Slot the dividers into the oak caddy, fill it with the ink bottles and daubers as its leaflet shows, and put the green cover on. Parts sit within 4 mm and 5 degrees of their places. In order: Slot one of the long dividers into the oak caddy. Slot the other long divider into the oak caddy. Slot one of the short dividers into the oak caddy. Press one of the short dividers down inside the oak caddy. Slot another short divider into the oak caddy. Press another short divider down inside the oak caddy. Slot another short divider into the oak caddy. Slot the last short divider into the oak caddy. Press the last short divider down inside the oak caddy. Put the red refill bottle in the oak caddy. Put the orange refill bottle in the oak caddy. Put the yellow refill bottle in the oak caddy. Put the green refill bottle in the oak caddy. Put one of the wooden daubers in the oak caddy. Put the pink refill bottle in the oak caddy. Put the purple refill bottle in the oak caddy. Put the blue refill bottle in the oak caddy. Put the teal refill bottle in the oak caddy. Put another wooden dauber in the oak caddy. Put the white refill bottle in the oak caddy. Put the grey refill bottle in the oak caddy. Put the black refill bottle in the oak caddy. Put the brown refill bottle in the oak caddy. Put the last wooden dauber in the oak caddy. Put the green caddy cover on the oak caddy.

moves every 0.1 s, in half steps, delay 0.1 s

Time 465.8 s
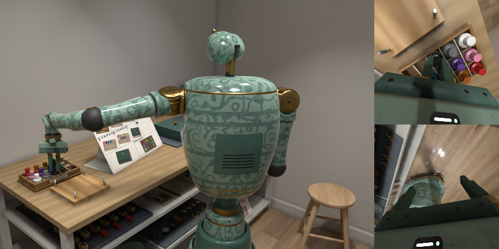C519 R592722669501600500600499509110e603666598 L358669584501598481401499489017e414598553

hold
hold
L501502498500500500510
hold
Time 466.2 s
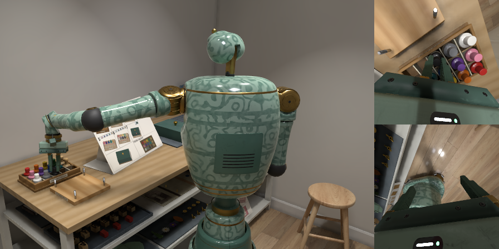C519 R592722669501600500600499509110e603666598 L358669584501598480401499490017e414599554

hold
hold
L500492500
L500482500
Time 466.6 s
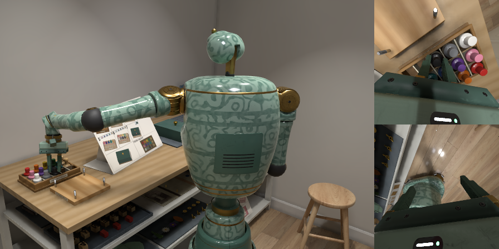C519 R592722669501600500600499509110e603666598 L358669584501598481401499490027e414599553

L503468500
L510450501
L529438503503500500509
L554430507504500501500e523482454
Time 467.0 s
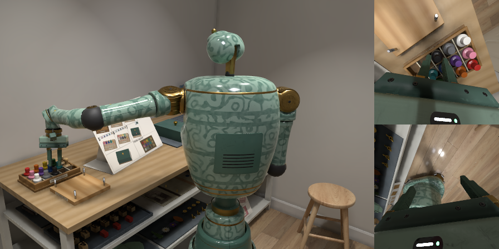C519 R592722669501600500600499509110e603666598 L360661585501598481401499490027e415596552

Re500502500 L575430511506500500500e530480447
L589436515507500498500e533476449
L597444522507500498500e533470452
L600448525510500498500e532470456
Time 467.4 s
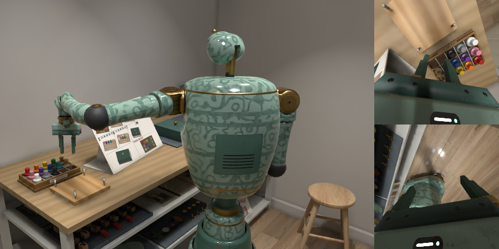C519 R592722669501600500600499509110e603666598 L379646588499599486401498490036e423590538

L602454529510500498500e526472470
L602460537508502496500e521474476
L598466549508504496500e510478488
L593474561510504498500e496480505
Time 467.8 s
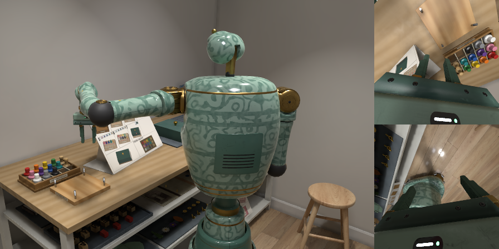C519 R592722669501600500600499509110e603666598 L400637596499600493400498491036e427585533

L588484572513506498500e483490520
L579494586511508496500e465496541
L569502595510508498500e451504564
L560508599510508498500e448506577
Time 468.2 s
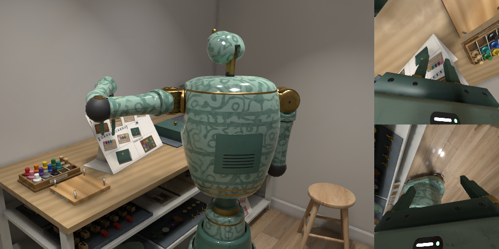C519 R592722669501600500600499509110e603666598 L416635614499600500400499496036e421583541

L558510602510510498500e448506589
L557510603508510499500e450504599
L556510600507508498500e456510607
L558510602507506498500
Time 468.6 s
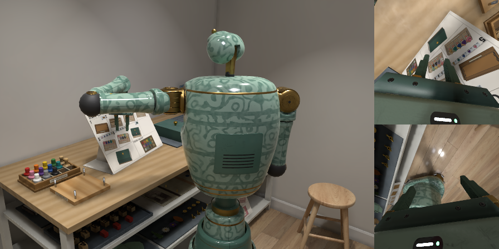C519 R592722669501600500600499509110e603666598 L428637635500600505400500503036e410585562

L559508600506506500500
L562508597503506500500
L563506598503506500500
L562506597
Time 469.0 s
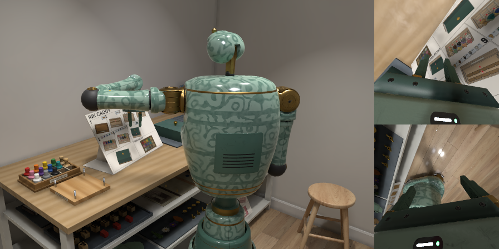C519 R592722669501600500600499509110e604665598 L439639653500600507400500507036e406586582

L562508597501504498500
L563510596500506500500
L563510596497504500500
L563510596497504500500
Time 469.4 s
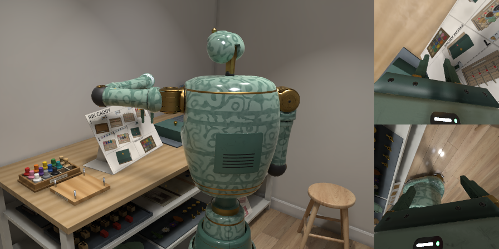C519 R592722669501600500600499509110e604665598 L452641674500600506401500510036e409589608

L562510594497504500500
L563510596497504500500
L564508594
L564506594499502502500
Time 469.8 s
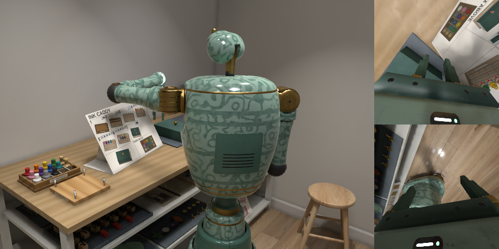C519 R592722669501600500600499509110e604665598 L465643694500600502401500513036e421592632

L563506590499504502500
L561512583499504502500
L549522566500502500500
L532536543
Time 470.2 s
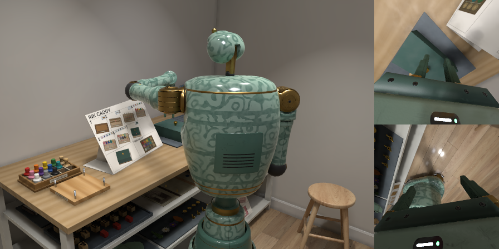C519 R592722669501600500600499509110e604665598 L479647714500600499401500515036e442594652

L516538524
L505530510
L503518503
hold
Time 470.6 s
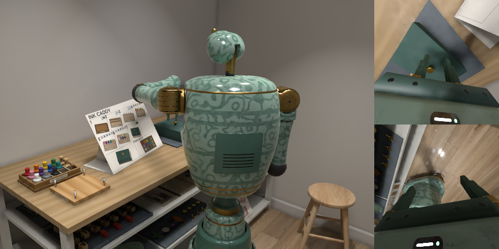C519 R592722669501600500600499509110e604665598 L481653717500600500401500515036e446597654

hold
hold
hold
B501499500
B504496500
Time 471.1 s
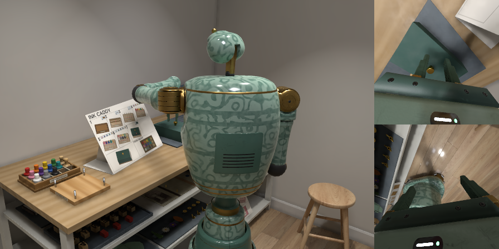C519 R592722670501600500600499509110e604665598 L481653717500600500401500515036e446597654

L500500500 B507493500
B510490500
B512488500
B515485500
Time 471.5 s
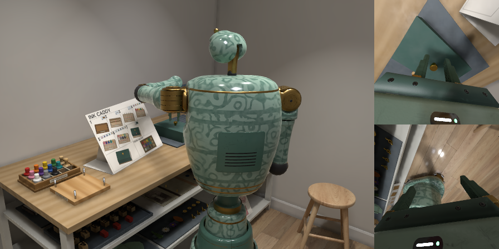C519 R595722673501600500600499509110e606665601 L484654720500600500401500515036e448597657

B517482500
B519480500
B522478500
B524476500
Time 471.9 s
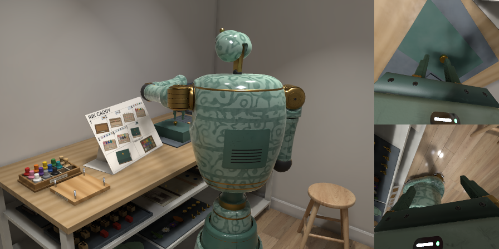C519 R602722682501600500600499509110e613665609 L492653729500600500401500515036e455597664

B525474500
B526473500
B527472500
B529471500
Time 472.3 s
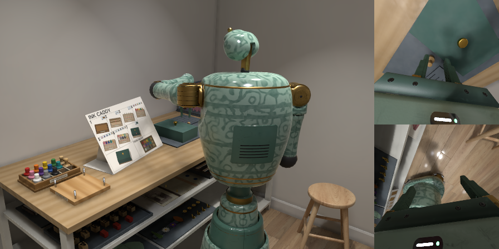C519 R614722695501600500600499509110e625665624 L503653743500600500401500515036e467597680

B529470500
B529470500
B529470500
B529471500
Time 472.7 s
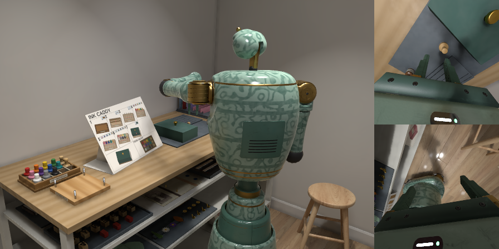C519 R624722707501600500600499509110e634665635 L513653755500600500401500515036e476597690

B529471500
B527472500
B526473500
B525475500
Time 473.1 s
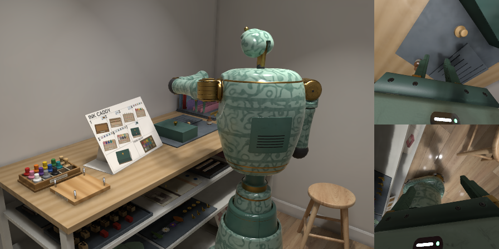C519 R635722721501600500600499509110e645665648 L524654768500600500401500515036e487597703

B523476500
B521478500
B519481500
B516483500
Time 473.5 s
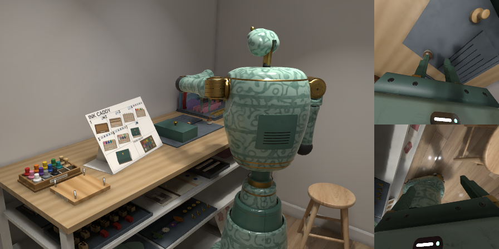C519 R645722732501600500600499509110e656665661 L534654780500600500401500515036e498597716

B514485500
B512489500
B509491500
B506494500
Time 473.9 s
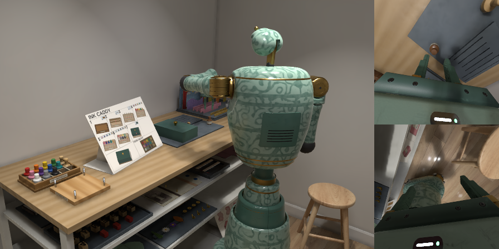C519 R649722738501600500600499509110e660665666 L538654785500600500401500515036e502597721

hold
hold
hold
hold
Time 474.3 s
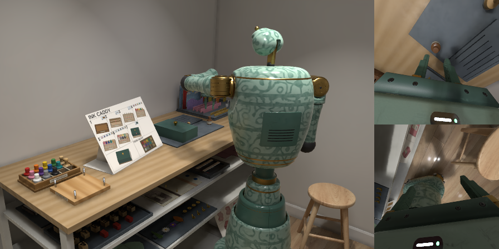C519 R650722739501600500600499509110e661665668 L539653786500600500401500515036e504597723

hold
L501510498
L503524497
L503542497
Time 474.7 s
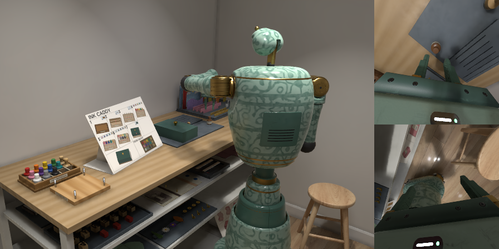C519 R650722739501600500600499509110e661665668 L539656786500600500401500515036e504599723

L504554495
L503556497
L503550497
L501538498
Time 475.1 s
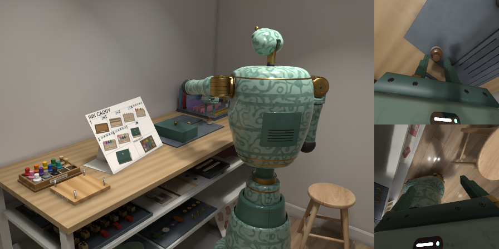C519 R650722739501600500600499509110e661665668 L540666785500600500401500515036e505604722

L501524498
L500510500
L500502500
hold
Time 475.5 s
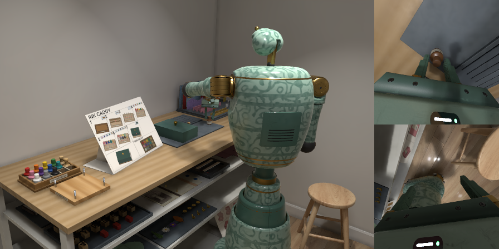C519 R650722739501600500600499509110e661665668 L540671785500600500401500515036e506607722

L500498500500500500464
hold
hold
L501500498
L501498498
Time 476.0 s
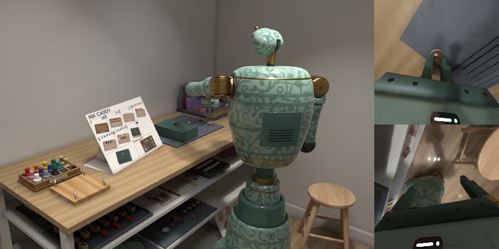C519 R650722739501600500600499509110e661665668 L540671785500600500401500515017e506607722

L500488497
L497476497
L492460491
L484448479500502500500
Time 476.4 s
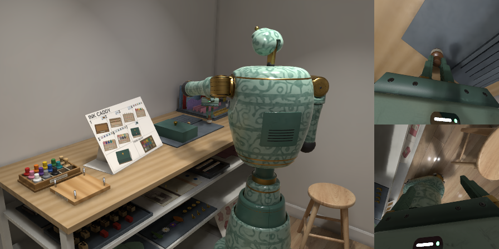C519 R650722739501600500600499509110e661665668 L540668785500600500401500515017e505606722

L467448456503502500500
L449454436
L438460421501502498500
L435466419504502498500
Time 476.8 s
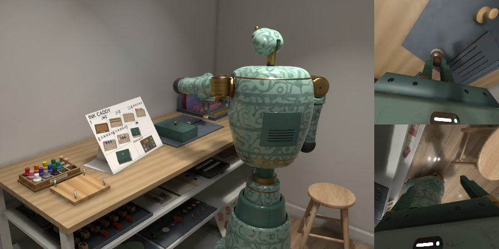C519 R650722739501600500600499509110e661665668 L531657775500600503401499516017e493600715

L435472416
L434476415501502498500
L434476415503502500500
L434478415503502500500
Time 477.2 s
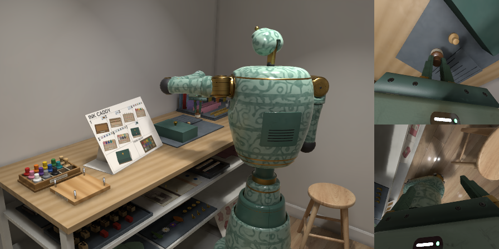C519 R650722739501600500600499509110e661665668 L517651757501600506402500518017e477596697

L434478415503500500500
L435480413501500498500
L436480414501502498500
L436480414503502500500
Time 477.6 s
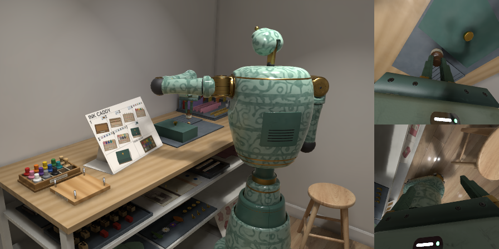C519 R650722739501600500600499509110e661665668 L502646737502600510402500518017e465591668

L436480412
L437478410
L437478410498502499500
L440480410
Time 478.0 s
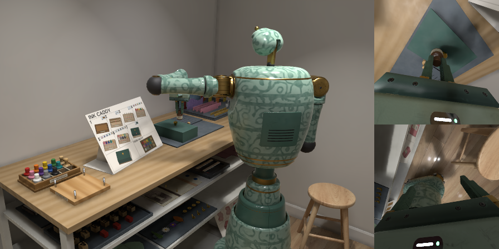C519 R650722739501600500600499509110e661665668 L488641718502599511402500519017e465584643

L442478408497500500500e528480396
L443478407494500500500e535484401
L444478405492500501500e538486412
L447476405490498502500e542486420
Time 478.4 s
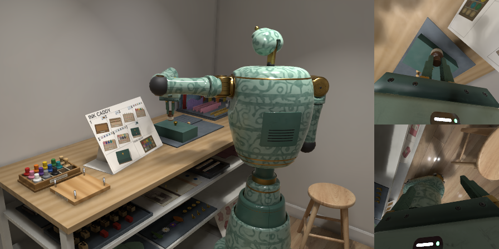C519 R650722739501600500600499509110e661665668 L477637701502600509402500519017e470580626

L449476409490498502500e541486430
L453478416490498502500e539486441
L462482428490500502500e532488456
L471486444493500502500
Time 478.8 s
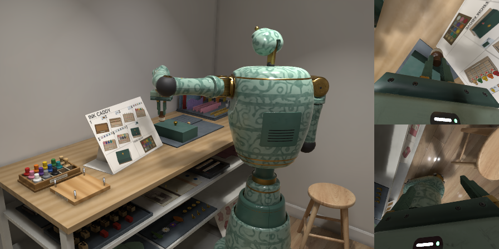C519 R650722739501600500600499509110e661665668 L466632681500600502402500519017e481577608

L480488462
L487492476496500502500
L493496489497500500500
hold
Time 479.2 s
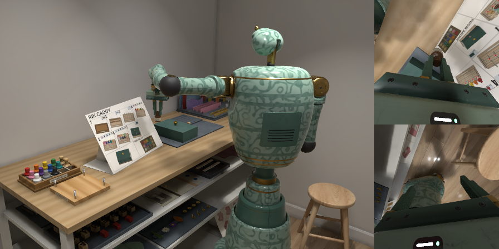C519 R650722739501600500600499509110e661665668 L463631675500600500402500518017e483576605

hold
hold
B499501500
B497504500
B493508500
